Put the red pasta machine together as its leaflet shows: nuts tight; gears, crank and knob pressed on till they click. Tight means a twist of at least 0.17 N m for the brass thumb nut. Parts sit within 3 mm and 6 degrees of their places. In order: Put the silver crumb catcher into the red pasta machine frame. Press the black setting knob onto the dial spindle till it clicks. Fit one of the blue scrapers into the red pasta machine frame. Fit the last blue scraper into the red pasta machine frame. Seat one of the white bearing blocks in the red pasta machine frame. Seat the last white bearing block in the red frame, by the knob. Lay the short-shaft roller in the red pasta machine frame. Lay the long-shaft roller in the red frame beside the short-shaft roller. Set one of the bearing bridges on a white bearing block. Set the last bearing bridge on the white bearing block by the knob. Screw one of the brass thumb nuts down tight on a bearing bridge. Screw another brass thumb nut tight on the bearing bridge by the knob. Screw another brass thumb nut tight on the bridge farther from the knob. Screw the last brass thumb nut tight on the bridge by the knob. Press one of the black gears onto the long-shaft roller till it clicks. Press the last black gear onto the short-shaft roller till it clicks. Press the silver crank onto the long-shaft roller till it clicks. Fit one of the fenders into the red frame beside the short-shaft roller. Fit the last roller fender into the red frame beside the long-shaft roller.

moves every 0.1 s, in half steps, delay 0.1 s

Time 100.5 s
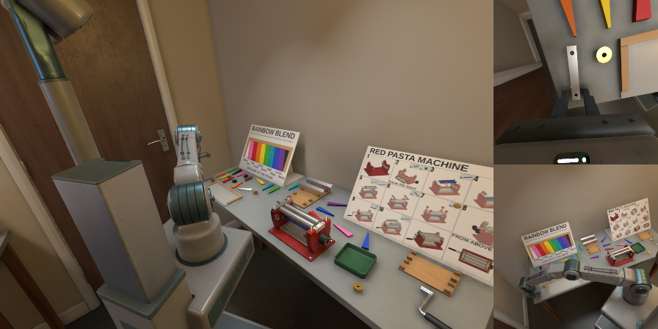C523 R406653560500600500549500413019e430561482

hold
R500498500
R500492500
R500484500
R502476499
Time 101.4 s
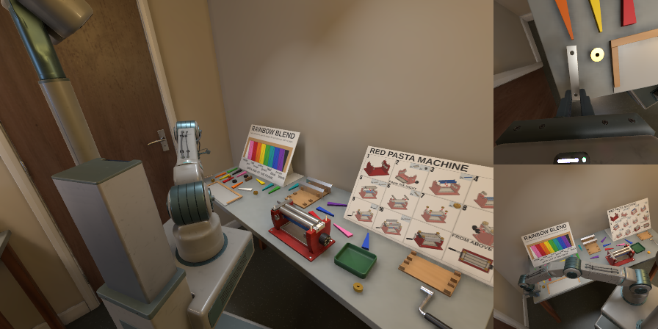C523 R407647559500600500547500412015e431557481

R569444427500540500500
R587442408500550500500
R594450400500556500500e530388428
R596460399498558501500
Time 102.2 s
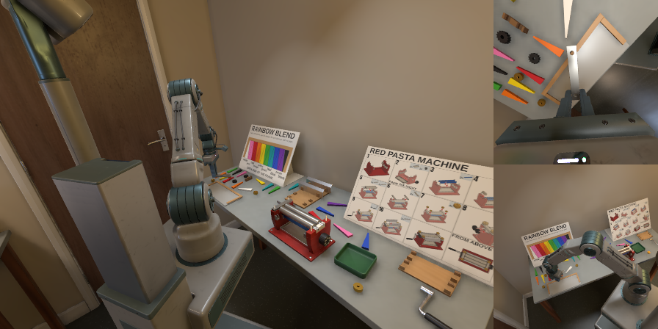C523 R441629524500600500478500402015e443517456

R600472397500560500500
R597474396498560501500
R597476396497558499500e518460431
R599478396497558499500e517466432
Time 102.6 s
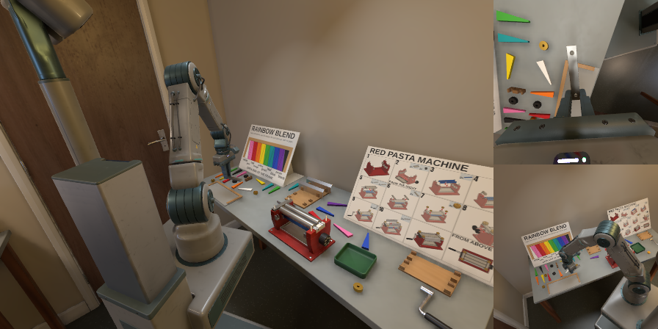C523 R462624503499600501440500420015e450506441

R599478396499558498500e517470434
R600480397500560500500
R600480397498560501500
R600482397497560499500
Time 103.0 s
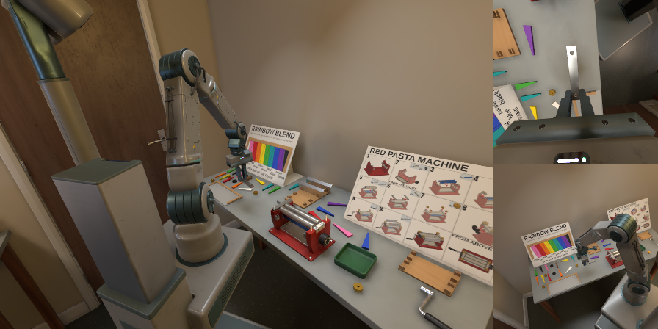C523 R482619482500600501412500452015e454499427

R600484397497560499500
R599486396499558498500
R599486396499558498500
R600486397499560498500
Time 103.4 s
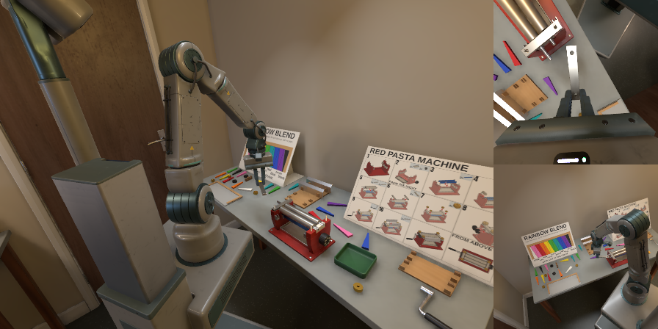C523 R502616461500600501400500492015e458496416

R601490396498560501500
R601492396498560501500
R601494396497560499500
R600498397499560498500
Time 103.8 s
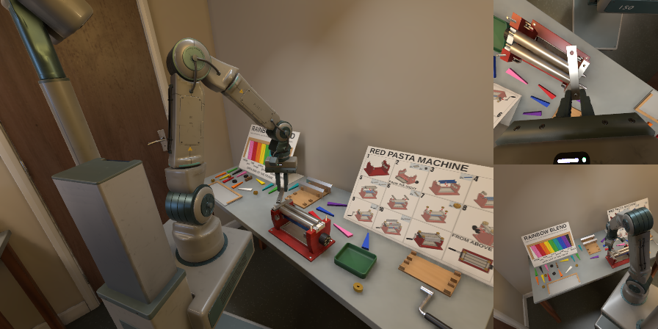C523 R523614440499600500406499534015e463496413

R600502397499558498500e551520529
R598512398499556498500
R590520406499554498500
R568526428500542500500
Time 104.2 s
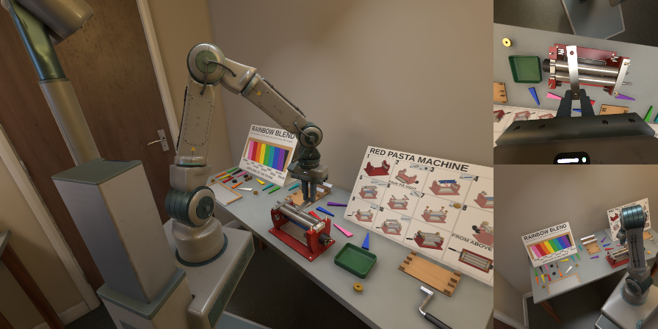C523 R541615422500600500424500565015e474500418

R545526454500526500500
R520518482499512498500
R506508495
hold
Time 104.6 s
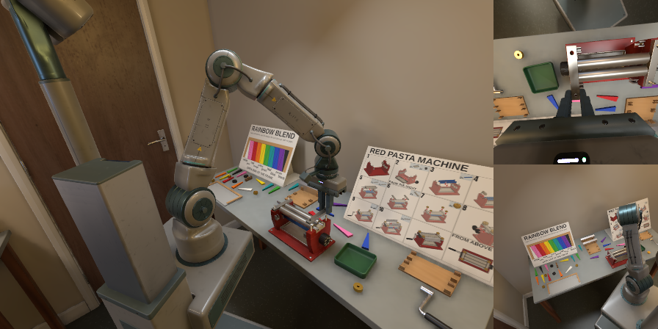C523 R551620411500600500441500580015e485505421

hold
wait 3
R502502499
R503508501499498503500
R503516501
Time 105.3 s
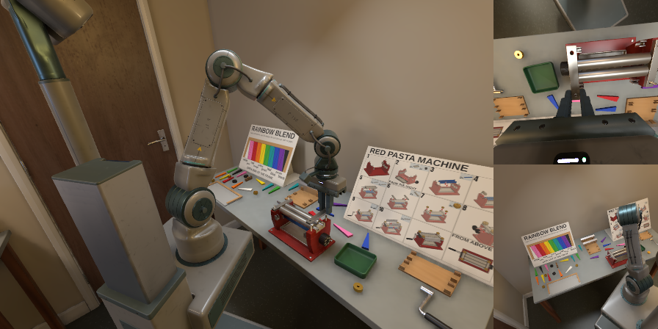C523 R551620411500600500440500580015e485505421

R503522501
R502524499
R501524497
R500520500
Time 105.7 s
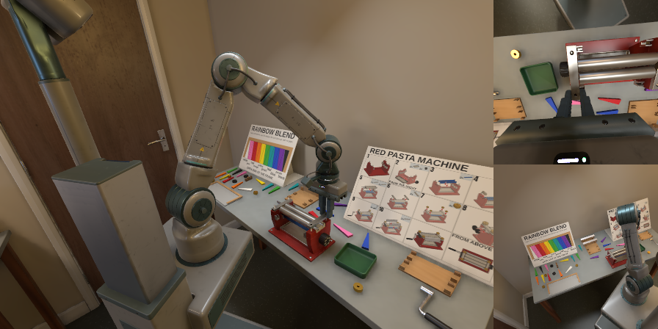C523 R552625411499600500440500580015e488507423

R500514500
hold
R500502500
hold
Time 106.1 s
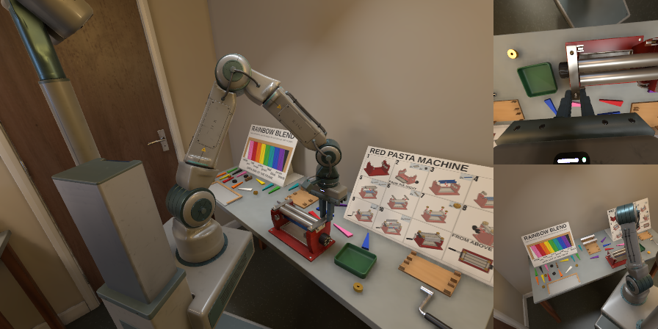C523 R552627411499600500440500580015e490508423

hold
R500502500
R500504500
R500506500
R500506500
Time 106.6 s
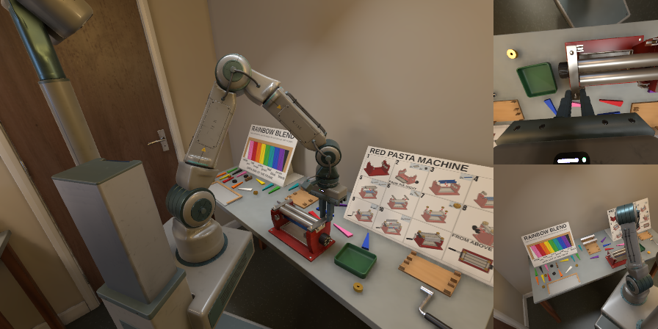C523 R552628411499600500440500580015e490508423

hold
R500502500500500500511
hold
hold
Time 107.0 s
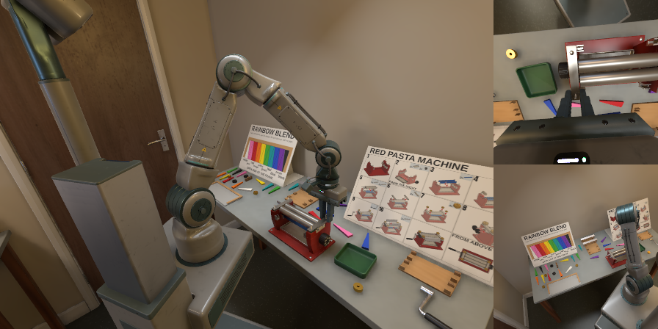C523 R552629411499600500440500580023e491509424

hold
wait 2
R500486500
R500472500500498500500
R500460496500496500500
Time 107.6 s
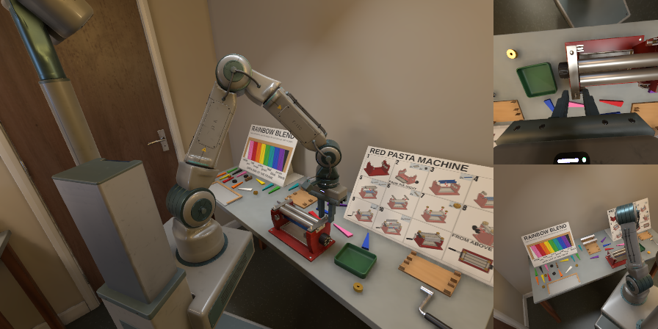C523 R552627411499600500440500580026e490508423

R502456486500490500500
R508450456500472500500
R512454423500452500500
R516488393500434500500
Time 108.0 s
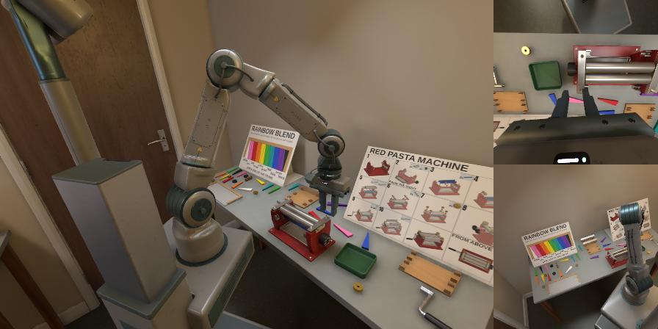C523 R553618405499600499429500571026e486505419

R517528381500424500510
R517562381500424500500e570526451
R516576388502428499500e577534448
R512588399502434499500
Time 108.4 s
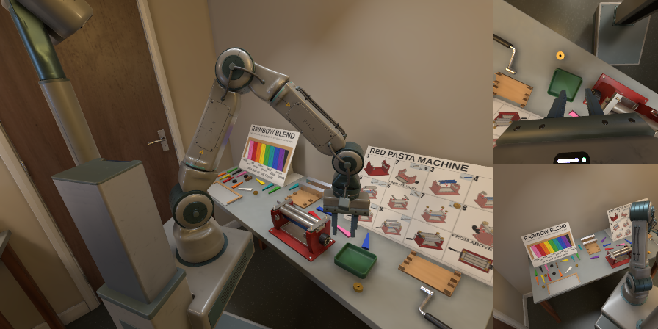C523 R556624382499600500404500527036e494506408

R511592411502444499500
R508580437499460498500
R506560462499474498500
R502532486499486498500
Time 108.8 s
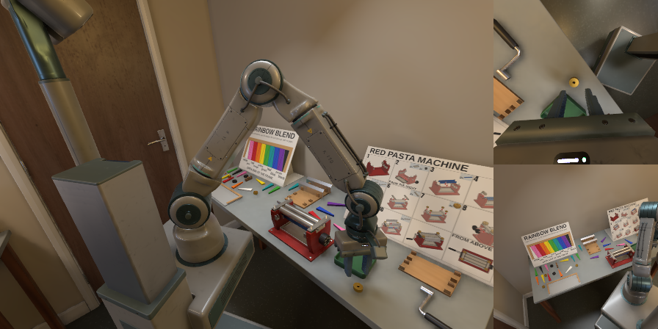C523 R559641366500600500400500492036e509515396

R502514495
hold
hold
hold
